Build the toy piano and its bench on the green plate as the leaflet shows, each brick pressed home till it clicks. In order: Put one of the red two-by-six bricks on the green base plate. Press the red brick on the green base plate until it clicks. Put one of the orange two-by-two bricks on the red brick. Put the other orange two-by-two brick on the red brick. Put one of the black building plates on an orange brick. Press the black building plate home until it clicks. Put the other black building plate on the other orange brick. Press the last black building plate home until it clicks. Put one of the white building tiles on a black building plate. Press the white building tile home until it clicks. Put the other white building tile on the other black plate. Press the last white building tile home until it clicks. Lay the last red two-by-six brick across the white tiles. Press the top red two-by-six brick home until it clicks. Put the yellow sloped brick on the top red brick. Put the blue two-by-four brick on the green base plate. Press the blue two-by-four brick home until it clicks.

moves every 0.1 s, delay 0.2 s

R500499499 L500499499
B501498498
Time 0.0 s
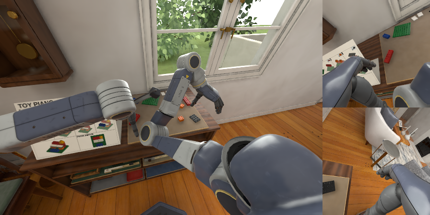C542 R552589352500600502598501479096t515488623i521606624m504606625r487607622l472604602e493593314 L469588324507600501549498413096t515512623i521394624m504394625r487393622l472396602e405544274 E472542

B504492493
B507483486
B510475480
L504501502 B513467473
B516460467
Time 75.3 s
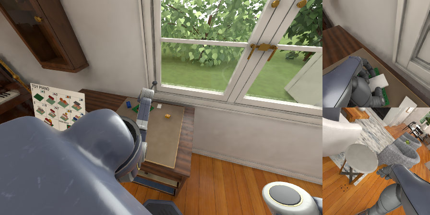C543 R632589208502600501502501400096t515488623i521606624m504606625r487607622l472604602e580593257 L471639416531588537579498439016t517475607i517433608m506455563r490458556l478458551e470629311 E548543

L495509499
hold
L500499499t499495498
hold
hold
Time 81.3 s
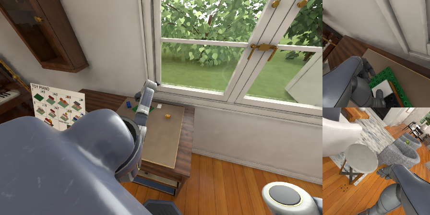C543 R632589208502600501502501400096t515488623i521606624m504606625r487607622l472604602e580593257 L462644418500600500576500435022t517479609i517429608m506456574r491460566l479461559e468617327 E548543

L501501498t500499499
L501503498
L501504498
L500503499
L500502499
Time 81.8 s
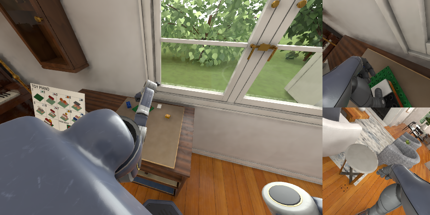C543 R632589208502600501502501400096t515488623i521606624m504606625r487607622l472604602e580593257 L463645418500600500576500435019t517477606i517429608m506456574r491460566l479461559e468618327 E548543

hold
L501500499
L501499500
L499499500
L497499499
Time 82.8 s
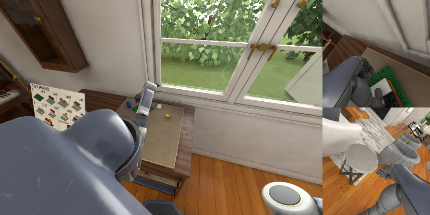C543 R632589208502600501502501400096t515488623i521606624m504606625r487607622l472604602e580593257 L462646418500600500576500435019t517477606i517429608m506456574r491460566l479461559e468618326 E548543

L499499501
L499502500
L499505498
L500507497
L499510497499499500500t500500501
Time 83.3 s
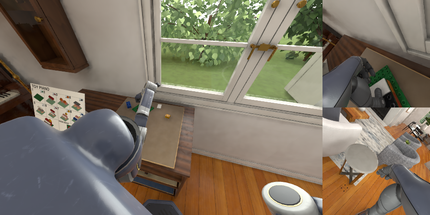C543 R632589208502600501502501400096t515488623i521606624m504606625r487607622l472604602e580593257 L463647418500600500576500435019t517477606i517429608m506456574r491460566l479461559e469618326 E548543

L499513497t500501502
L499515497498500501500
Lt501502504
Lt501503505
L498510498
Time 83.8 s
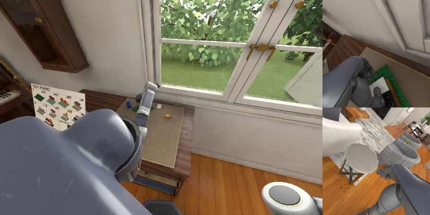C543 R632590209502600501502501400096t515488623i521606624m504606625r487607622l472604602e580593258 L463647419500600500576500435017t516475603i517429608m506456574r491460566l479461559e469618327 E548543

L497505498500500500500t501504506
L498501499
L498497499t501504505
L499494499t501504503
L499491499501500500500
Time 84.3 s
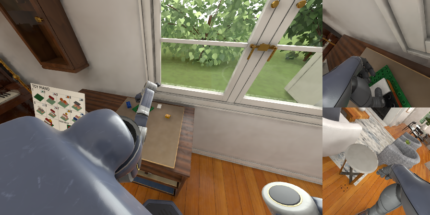C543 R632589208502600501502501400096t515488623i521606624m504606625r487607622l472604602e580593257 L463646418500600499576499435018t517476607i517429608m506456574r491460566l479461559e469618327 E548543

L500492499t500501499
L500496498t499498498
Lt499497497
hold
hold
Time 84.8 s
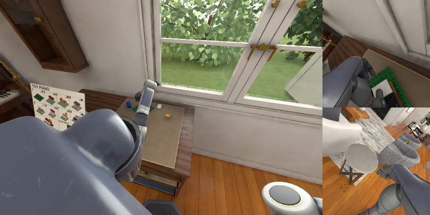C543 R632589208502600501502501400096t515488623i521606624m504606625r487607622l472604602e580593257 L463644418500600500576500435020t517478608i517429608m506456574r491460566l479461559e469617327 E548543

L501501497
L503504496
L503505497
L501504498
L500505498
L500507498499500501500
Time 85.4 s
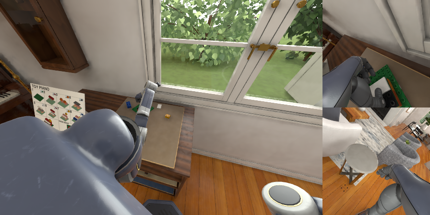C543 R632589208502600501502501400096t515488623i521606624m504606625r487607622l472604602e580593257 L464646417500600500576500435019t517477606i517429608m506456574r491460566l479461559e469618326 E548543

L500507498
L499510497
L499513497499499500500
L499515497t500501503
Lt501502504
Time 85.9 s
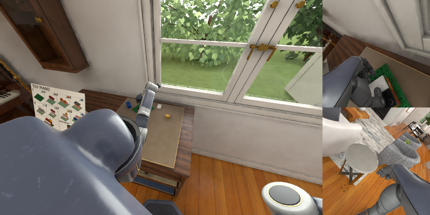C543 R632589208502600501502501400096t515488623i521606624m504606625r487607622l472604602e580593258 L464647418500600500576500435018t517475604i517429608m506456574r491460566l479461559e469619326 E548543

hold
L498510498t501504506
L497505499
L498501500500500500500t501505505
L498497500501500500500t501504505
L499493499
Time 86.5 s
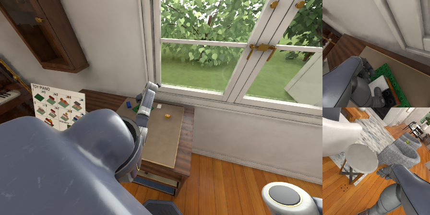C543 R632589208502600501502501400096t515488623i521606624m504606625r487607622l472604602e580593258 L464647418500600499576499435018t517475605i517429608m506456574r491460566l479461559e469618327 E548543

L500491498t501503502
L500492499t500500499
L500496499t499498497e496499501
hold
hold
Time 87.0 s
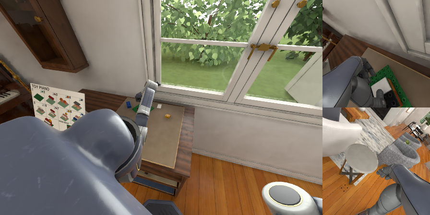C543 R632589208502600501502501400096t515488623i521606624m504606625r487607622l472604602e580593257 L463644417500600500576500435022t518479609i517429608m506456574r491460566l479461559e469618327 E548543

L495501503t500499499
L491503506
L493504504501500500500
L498504501
L500505499
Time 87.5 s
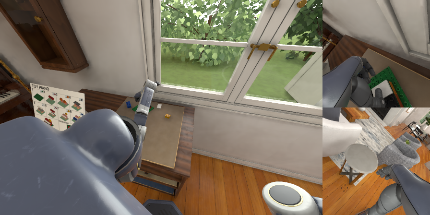C543 R632589208502600501502501400096t515488623i521606624m504606625r487607622l472604602e580593257 L461644419500600500576500435019t517477607i517429608m506456574r491460566l479461559e468617327 E548543

L500506498
L500508497499500500500
L500510497
L500513497
L500515497498500501500
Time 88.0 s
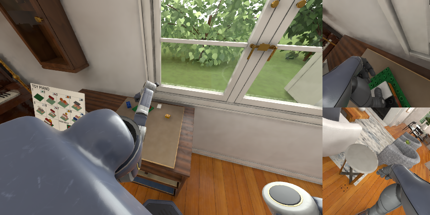C543 R632589208502600501502501400096t515488623i521606624m504606625r487607622l472604602e580593257 L461646420500600500576500435018t517476605i517429608m506456574r491460566l479461559e468617328 E548543

L499514497498500501500t500502504
hold
L498509498t501504506
L498504498500500500500
L498500499501500500500t501505505
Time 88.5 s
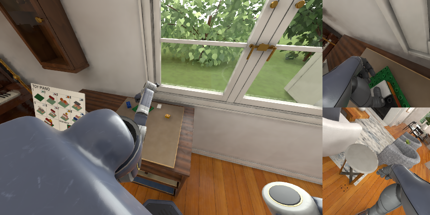C543 R632589209502600501502501400096t515488623i521606624m504606625r487607622l472604602e580593258 L461647420500600500576500435017t516475603i517429608m506456574r491460566l479461559e468617328 E548543

L499497499501500500500
L499493499t500504503
L500490498
L500492498t500499499
Lt500498498
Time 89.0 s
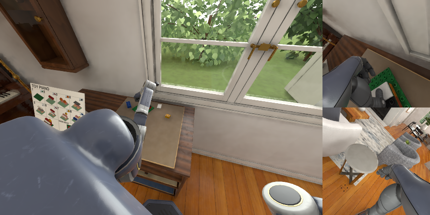C543 R632589208502600501502501400096t515488623i521606624m504606625r487607622l472604602e580593257 L461645419500600500576500435021t517479609i517429608m506456574r491460566l479461559e468617327 E548543

Lt500497497
L500499499
L501498499t499503499i499496500
L503492498503499500500t499505500i499495500
L507487497506497499500
L516487496512493498500
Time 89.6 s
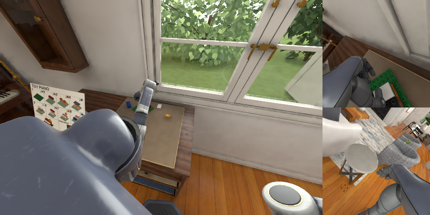C543 R632589208502600501502501400096t515488623i521606624m504606625r487607622l472604602e580593257 L461643419500600500576500435020t517477606i517429608m506456574r491460566l479461559e468617328 E548543

L524490495517489496500
L531497494519486494500
L535502495519485492500
L538508495516484490500
L539513495512484489500
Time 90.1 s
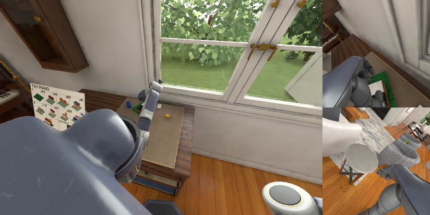C543 R632589208502600501502501400096t515488623i521606624m504606625r487607622l472604602e580593257 L472638419504597525586510450027t516482607i516424608m506456574r491460566l479461559e472622322 E548543

L536517497507485490500
L531520498503487491500
L520519498501492494500
L510516498500496497500
L503509499
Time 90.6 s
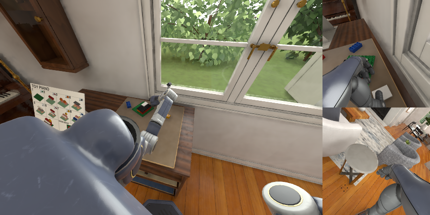C543 R632589208502600501502501400096t515488623i521606624m504606625r487607622l472604602e580593257 L492646418509588546597501478027t516482607i516424608m506456574r491460566l479461559e482623320 E548543

L500502499500500499500
hold
hold
L500502499
L500505499
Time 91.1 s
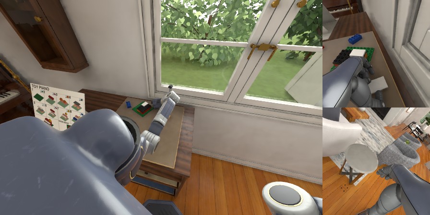C543 R631589208502600501502501400096t515488623i521606624m504606625r487607622l472604602e580593257 L495651418511588546598498481027t516482607i516424608m506456574r491460566l479461559e483623320 E548543

L499508499
L499508499
L500505499
hold
hold
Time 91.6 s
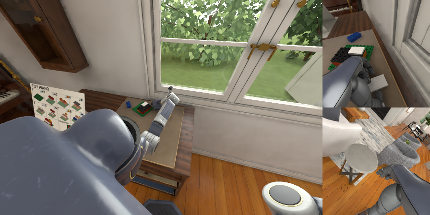C543 R632589208502600501502501400096t515488623i521606624m504606625r487607622l472604602e580593257 L494654418511588546598498481027t516482607i516424608m506456574r491460566l479461559e483623319 E548543

hold
Lt501491500i501509500
Lt501492500i501503499
L499500499t500495499i501505498m500500499r500500499l500499499
Lt500498500i501505500m500500501r500500501l500499500
Lt500495500i500504501
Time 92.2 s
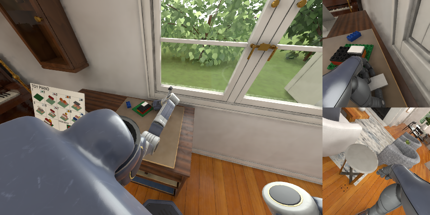C543 R632589208502600501502501400096t515488623i521606624m504606625r487607622l472604602e580593257 L495655418511588546598498481018t517476607i517430608m506456574r491460566l479461559e483623319 E548543

Lt500501500i500501501m500500501l500500501
Lt500499498i500503498m500500499r500500499l500501500
Lt500494497i501508496m500500497r500500497l500500497
L500499500t501490496i502511495
Lm500500497r500500497
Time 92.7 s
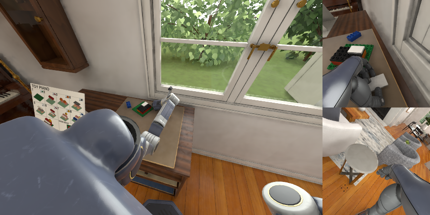C543 R632589208502600501502501400096t515488623i521606624m504606625r487607622l472604602e580593257 L494655418511588546598498481016t517475606i517432608m506456575r491460566l479461560e483623319 E548543

Lt501491497i502509497m500500497r499500497l501499498
L500500499t500495498i501506498m500500497l501499498
L499494498m500500497r500500497l500499498e497498503
L497484498499501500500m500500497l500500498
L490473497500504500500m500500497r500499497l500500498
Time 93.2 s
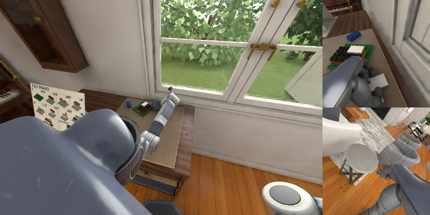C543 R632589208502600501502501400096t515488623i521606624m504606625r487607622l472604602e580593257 L495655418511588546598498481015t517475607i518433608m506456569r490460561l479460555e483623319 E548543

L481466493500508500500
L469467489500511500500t500494498i501507498m500500497r500499498l500499498
L460473487500515501500t500495498i501506498r500499498
L455483485500518500500t500493497i501508497m500499498
L452491484500518500500t500494497i501507497m500499498r499499499
